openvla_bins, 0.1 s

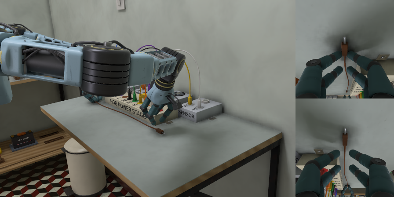R 24 61 948, -19 76 62, -81 23 -53, 17, tips 18 -17 131, 19 17 131, -19 17 131, -19 -17 131. L -234 0 1284, 31 95 -7, 82 -23 53, 9, tips 18 12 131, 19 -13 131, -19 -12 131, -19 12 131. Base. Camera 1199, -7 -95 -30

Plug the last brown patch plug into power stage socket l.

128 132 130 128 128 128 27 128 132 128 128 124 128 128 125 128 128 131 128 128 128 128 128 128 128 18 128 128 128 128 128 128 128 128 128 128 128 128 128 128 128
